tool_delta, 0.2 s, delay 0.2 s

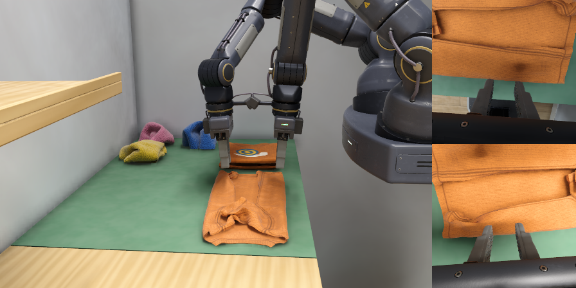R 18 331 1113, 9 100 0, -12 1 -99, 32. L 155 331 1097, -8 100 1, 12 0 99, 29. Base. Camera 1192, 0 25 97, 100 2 0

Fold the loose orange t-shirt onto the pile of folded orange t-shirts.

R500496500499500500500 L500504500501500500500 B509410502
